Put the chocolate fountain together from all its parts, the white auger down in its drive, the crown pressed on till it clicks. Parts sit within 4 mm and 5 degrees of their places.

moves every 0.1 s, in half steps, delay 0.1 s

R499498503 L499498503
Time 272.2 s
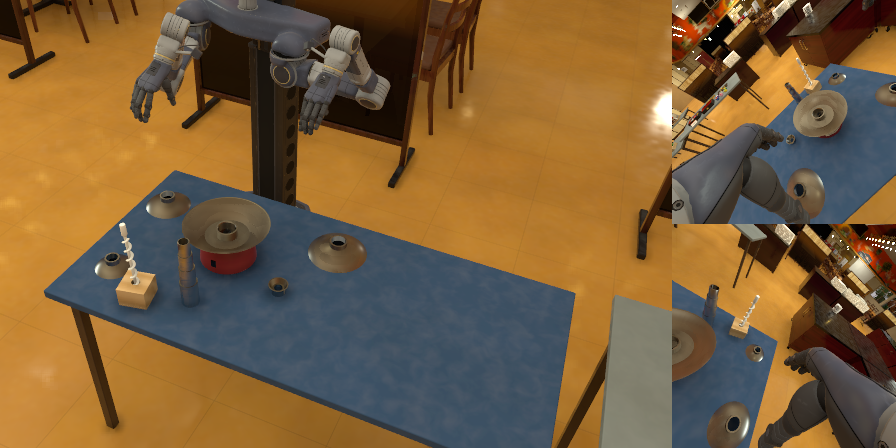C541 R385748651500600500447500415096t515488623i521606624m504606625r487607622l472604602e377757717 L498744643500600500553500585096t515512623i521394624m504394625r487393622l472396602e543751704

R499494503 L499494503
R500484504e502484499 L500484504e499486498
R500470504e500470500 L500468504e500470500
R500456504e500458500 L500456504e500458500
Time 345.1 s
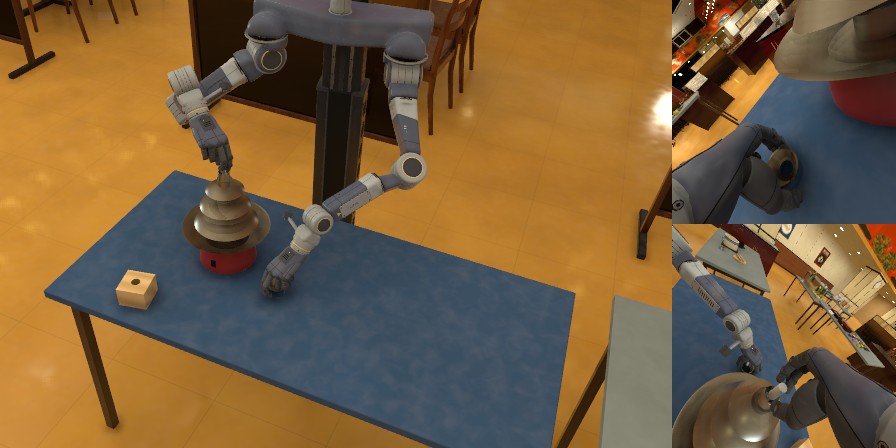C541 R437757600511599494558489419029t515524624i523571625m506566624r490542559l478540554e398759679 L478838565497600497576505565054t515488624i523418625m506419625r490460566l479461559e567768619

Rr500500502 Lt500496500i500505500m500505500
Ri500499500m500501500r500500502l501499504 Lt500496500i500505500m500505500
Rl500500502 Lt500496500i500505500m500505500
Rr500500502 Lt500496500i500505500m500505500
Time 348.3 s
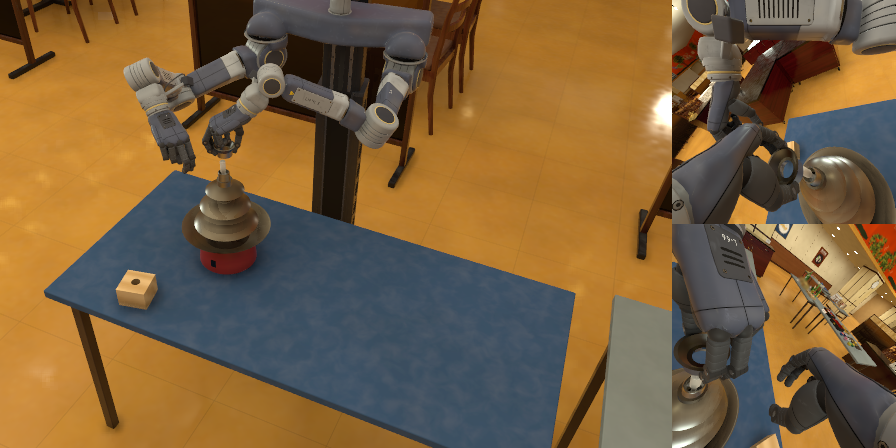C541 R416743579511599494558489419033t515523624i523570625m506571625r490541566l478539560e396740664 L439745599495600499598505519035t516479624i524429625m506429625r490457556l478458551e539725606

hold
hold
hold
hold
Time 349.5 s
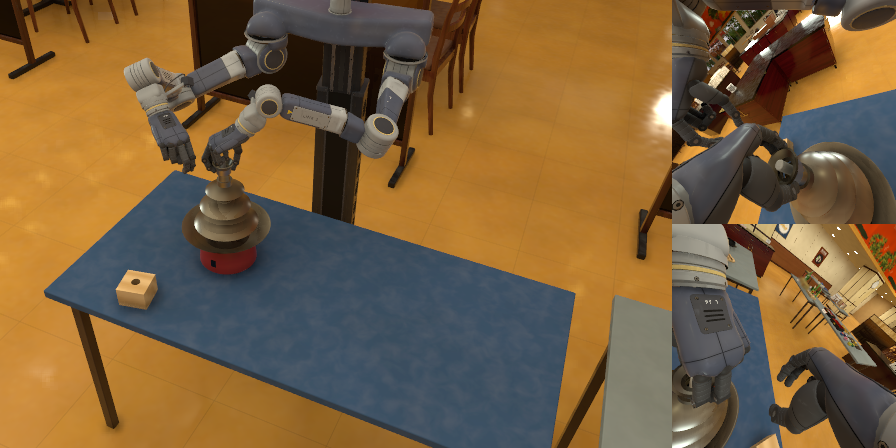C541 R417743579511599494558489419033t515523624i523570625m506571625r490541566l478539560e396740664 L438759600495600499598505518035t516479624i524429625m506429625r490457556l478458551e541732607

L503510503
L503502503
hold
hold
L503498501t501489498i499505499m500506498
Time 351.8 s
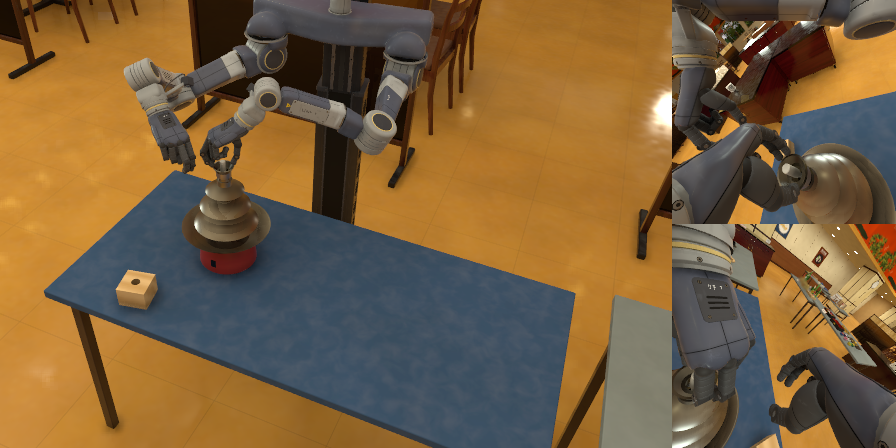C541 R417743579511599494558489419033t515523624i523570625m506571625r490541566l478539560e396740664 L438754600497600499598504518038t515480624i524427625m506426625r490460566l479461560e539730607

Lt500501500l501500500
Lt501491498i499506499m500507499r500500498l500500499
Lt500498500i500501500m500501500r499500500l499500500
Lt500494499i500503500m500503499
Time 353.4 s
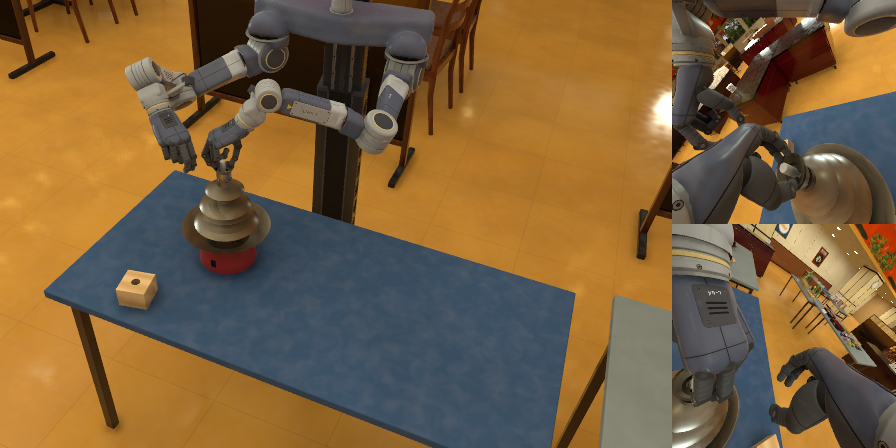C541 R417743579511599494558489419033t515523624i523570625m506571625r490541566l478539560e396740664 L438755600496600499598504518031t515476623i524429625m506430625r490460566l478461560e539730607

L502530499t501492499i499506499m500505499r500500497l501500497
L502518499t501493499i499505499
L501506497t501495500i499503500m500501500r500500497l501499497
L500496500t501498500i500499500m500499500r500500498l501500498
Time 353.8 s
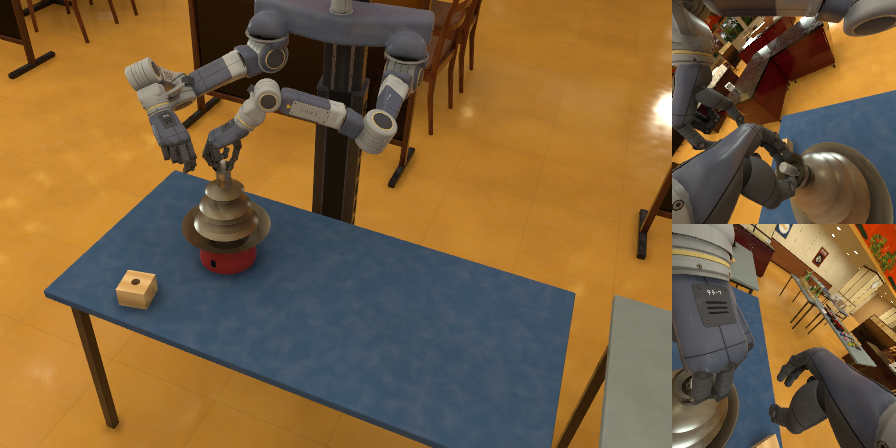C541 R417743579511599494558489419033t515523624i523570625m506571625r490541566l478539560e396740664 L438755600497600500598503518023t515472623i523434625m506434624r490460564l479461557e539730607

L501492502t500505501i501494501m500494501r500500499l501500500
Lt500515501i501486501m500486501r500500502l500500502
L503494503t499522502i501481501m500481501r500499504l500500502
Lt500518501i500485500
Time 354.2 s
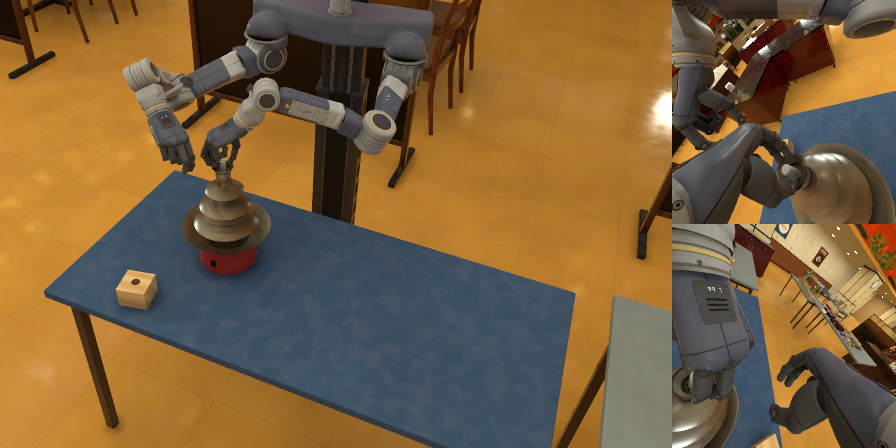C541 R416743579511599494558489419033t515523624i523570625m506571625r490541566l478539560e396740664 L438755600497600499598503518032t515475624i524428626m506428625r490460562l479461556e539729607

Lr500500502l500500502
hold
hold
hold
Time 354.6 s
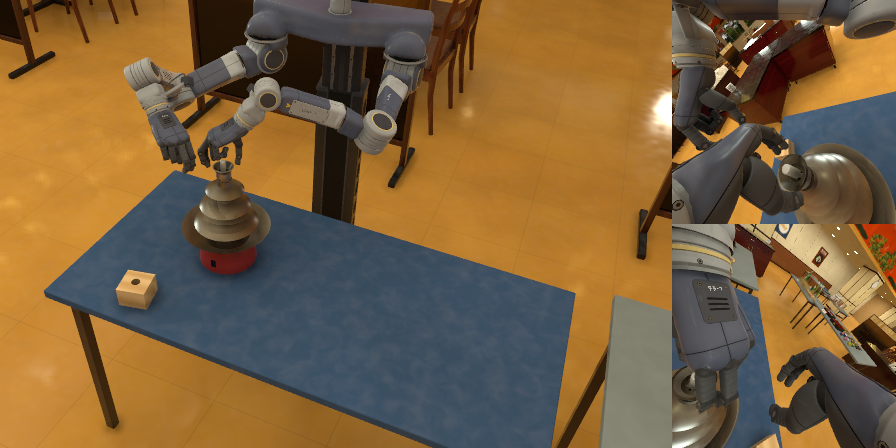C541 R417743579511599494558489419033t515523624i523570625m506571625r490541566l478539560e396740664 L438754600497600499598503518064t515493625i524413626m506414626r490460566l479461559e539729607

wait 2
L503506503
L503514503
L503516501
L503516501t500497500i500504500m500504500
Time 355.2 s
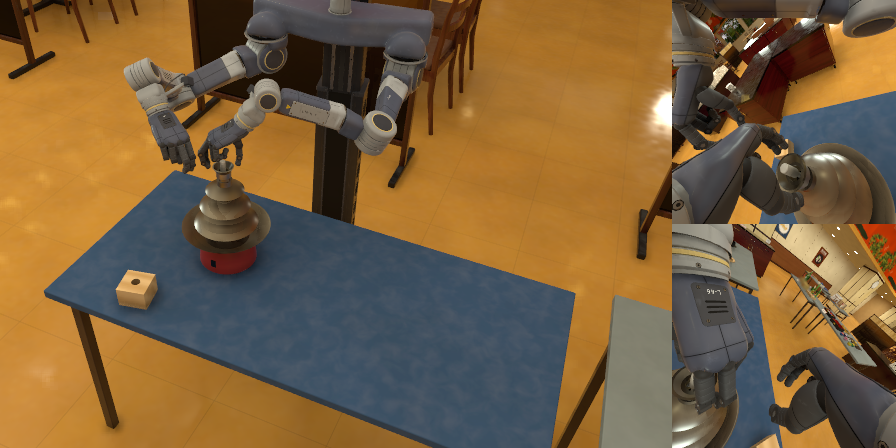C541 R417743579511599494558489419033t515523624i523570625m506571625r490541566l478539560e396740664 L438756600497600499598504518065t515493625i524413626m506414626r490460566l479461559e539730607

L503512501t500496500m500505500
L503506501i500504500m500505500
L503502503t500496500i500505500m500505500
Li500505500m500505500
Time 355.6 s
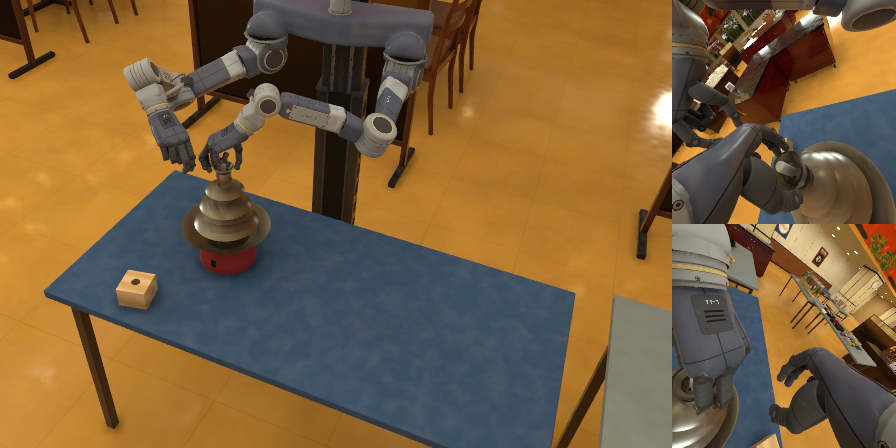C541 R417743579511599494558489419033t515523624i523570625m506571625r490541566l478539560e396740664 L438758600497600499598504518058t515490625i524417626m506418626r490460566l479461559e540732607

Lt500497500i500505500m500505500
Lt500496500i500505500m500506500
Li500505500m500500499
Lt500501500i500505500
L504496500t500497499i500501499m500503499
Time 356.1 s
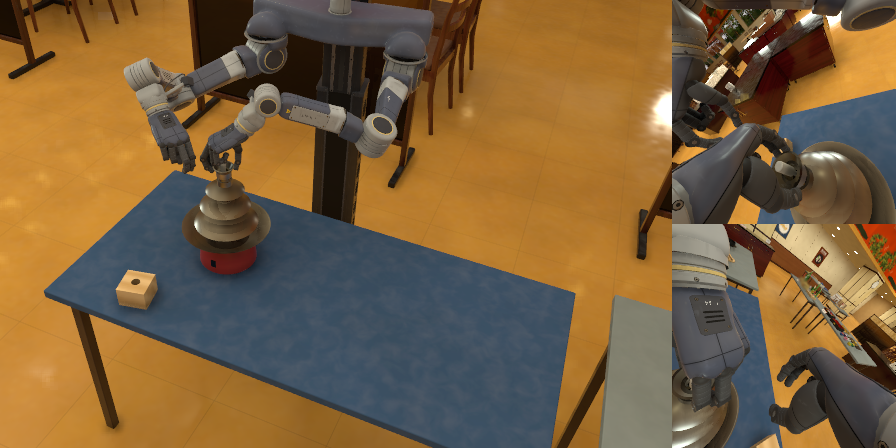C541 R417743579511599494558489419033t515523624i523570625m506571625r490541566l478539560e396740664 L438759600497600499598504518049t515487625i524424626m506422625r490460566l479461559e540732607

L503494501t500494499i500502499m500506499r500500497l500500498
L503494501m500505500
Ll500500497
Lr500500497
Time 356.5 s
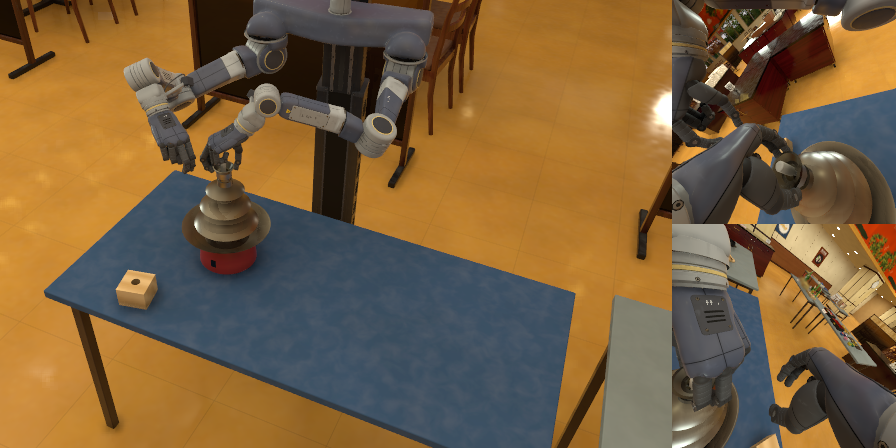C541 R417743579511599494558489419033t515523624i523570625m506571625r490541566l478539560e396740664 L438759600497600499598503518048t516487624i524424625m506423625r491460563l479461558e540732607

Ll501499498
Lt500496500m500503499
L503496503t500499500i500501500m500501500r500500501l500500501
L503500503t500501500i500499500m500499500r500500502
Lt500502500i500498500m500498500
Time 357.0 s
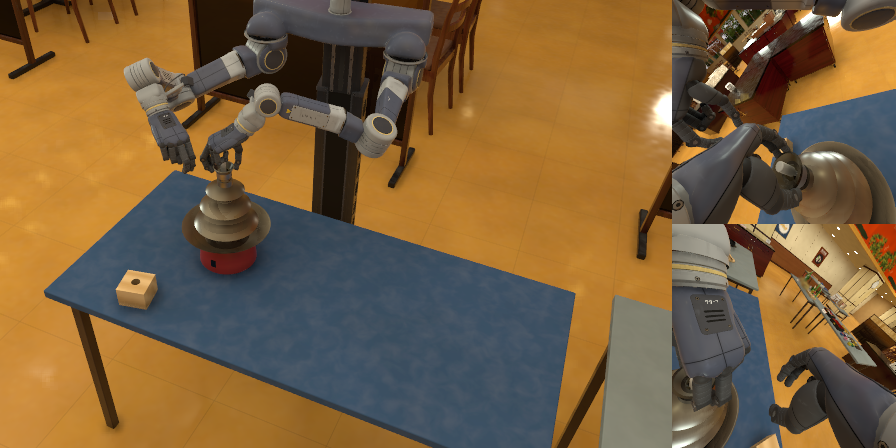C541 R417743579511599494558489419033t515523624i523570625m506571625r490541566l478539560e396740664 L438759600496600499598504518049t516488624i524424625m506423626r491460562l479460556e540732607

Lt500503500i500496500m500496500
Lt500505500i500495500m500496500
L503496501t500511500i500485500m500487500r500500501l500500501
L503482501t500508500i500488500r500500502l500500502
L503466503
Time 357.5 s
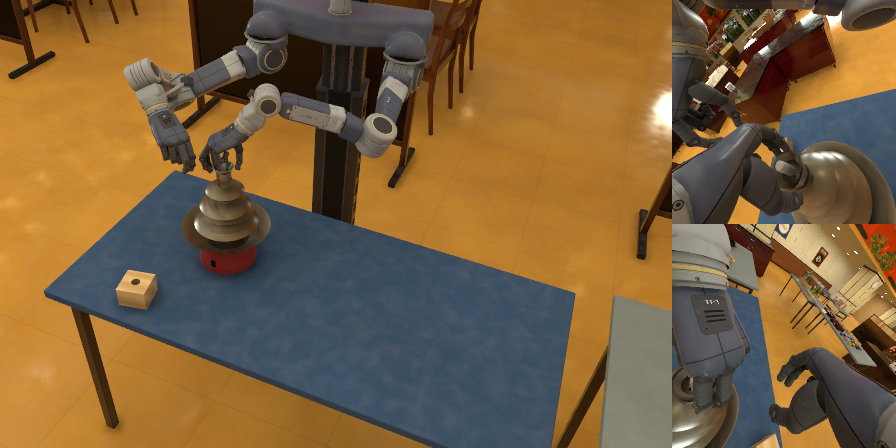C541 R417743579511599494558489419033t515523624i523570625m506571625r490541566l478539560e396740664 L438758600497600499598504518062t515493625i524416625m506417626r491460563l478460557e540732607

L510444509i499498500r499500502e498466496
L522430514e508462494
L544436526l501501501e526474490
L563448538e543486488
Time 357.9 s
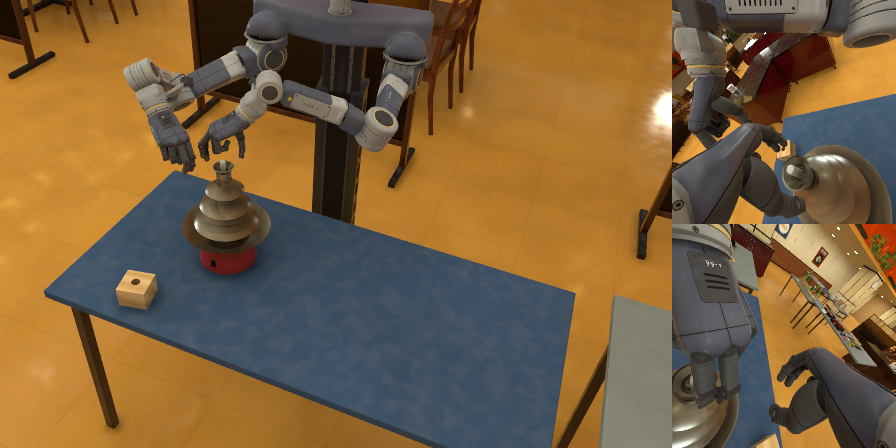C541 R417743579511599494558489419033t515523624i523570625m506571625r490541566l478539560e396740664 L440748601496600499598504518075t515498624i524408625m506408626r490460566l478460559e540726606

L574458544e549488487
L577464545e554492489
L572468544e549492491
L566470541
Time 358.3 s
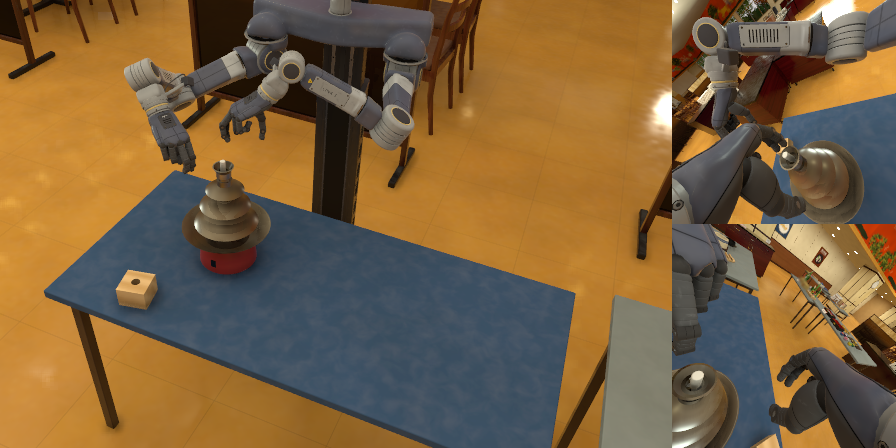C541 R417743579511599494558489419033t515523624i523570625m506571625r490541566l478539560e396740664 L454738610496600499598504518076t515498624i523408625m506408626r490460566l479461560e551723603

L551480532
L534482522
L519492513
hold
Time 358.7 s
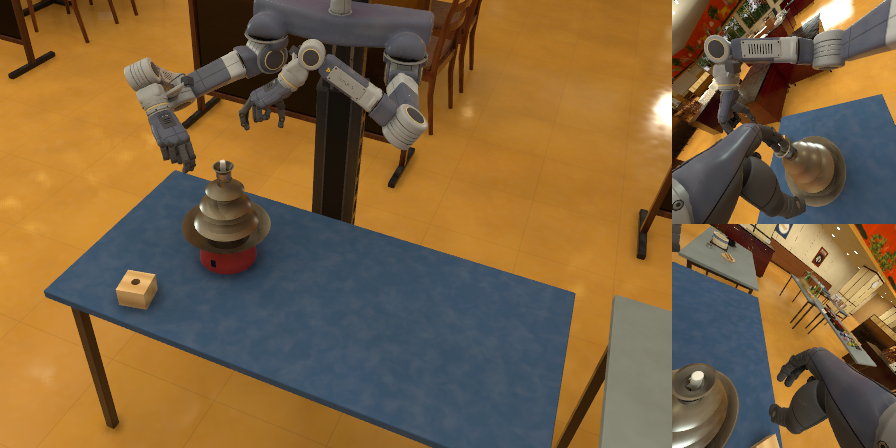C541 R417743579511599494558489419033t515523624i523570625m506571625r490541566l478539560e396740664 L465733617496600499598504518076t515498624i523408625m506408626r490460566l479461560e558722603

hold
hold
hold
hold
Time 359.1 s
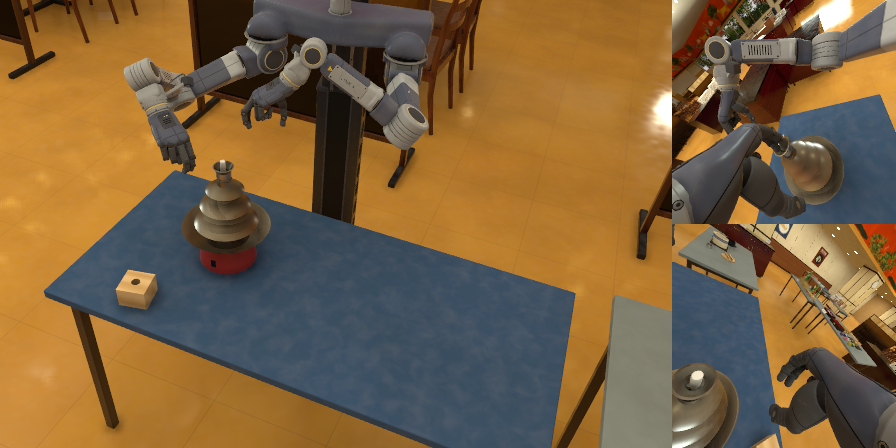C541 R417743579511599494558489419033t515523624i523570625m506571625r490541566l478539560e396740664 L466733617497600499598504518076t515498624i523408625m506408626r490460566l479461560e558722603

hold
hold
hold
hold
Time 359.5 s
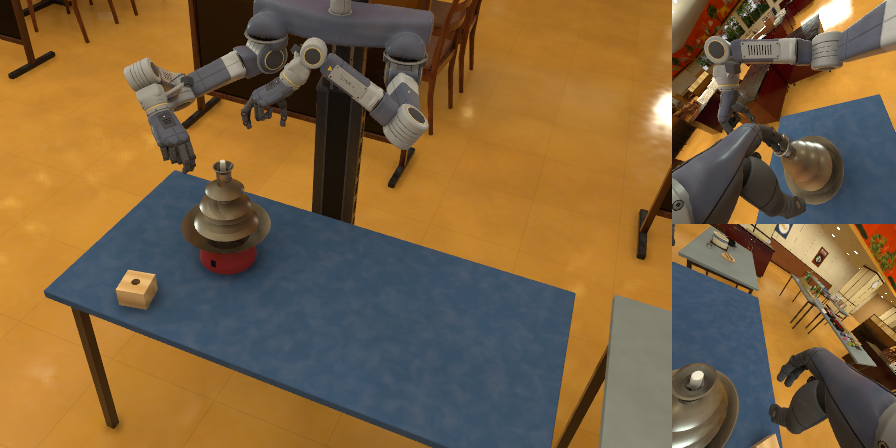C541 R417743579511599494558489419033t515523624i523570625m506571625r490541566l478539560e396740664 L466733617497600499598503518076t515498624i523408625m506408626r490460566l479461560e558722603

hold
hold
hold
hold
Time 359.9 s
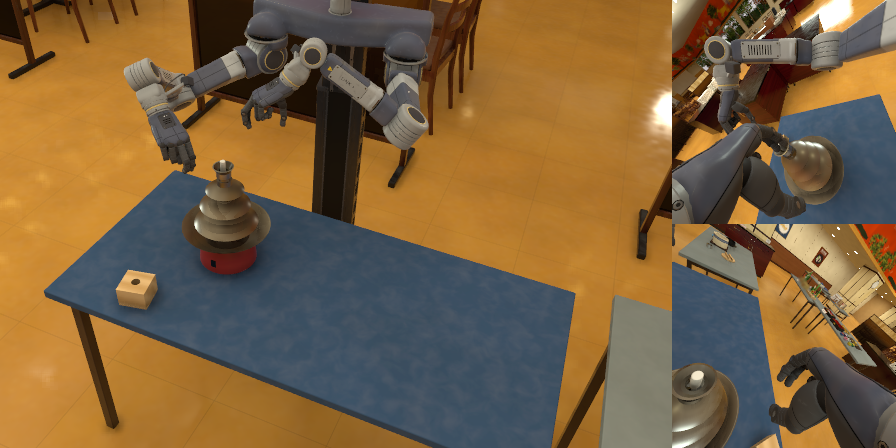C541 R417743579511599494558489419033t515523624i523570625m506571625r490541566l478539560e396740664 L465733617497600499598503518076t515498624i523408625m506408626r490460566l479461560e558722603

done
